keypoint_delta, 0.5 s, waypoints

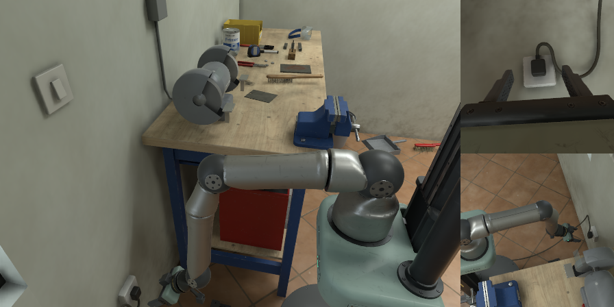R -255 994 585, -69 70 17, -24 0 -97, 77. Base. Camera 1460, 0 57 82, 100 0 0

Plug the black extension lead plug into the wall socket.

R539480491500499501500500501 B500500500
